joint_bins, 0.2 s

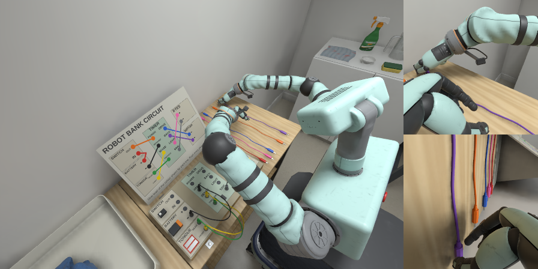R joints 87 65 -61 77 114 -40 -71, 750 -216 856, 73 -4 -68, 5 100 0, 12, tips 13 22 104, 13 56 105, 5 37 62. L joints 140 35 -120 90 10 22 161, 531 -140 916, -48 -55 -68, -81 58 10, 11, tips 13 -23 104, 13 -56 106, 5 -37 62. Torso joints 104. Base. Camera 221 446 1568, 48 -43 -77, -74 -67 -9

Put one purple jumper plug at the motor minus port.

128 128 125 127 130 131 124 37 128 128 128 128 128 128 128 128 128 127 128 128 128 128 128 128 37 128 128 128 128 128 128 128 128 128 128 128 128 128
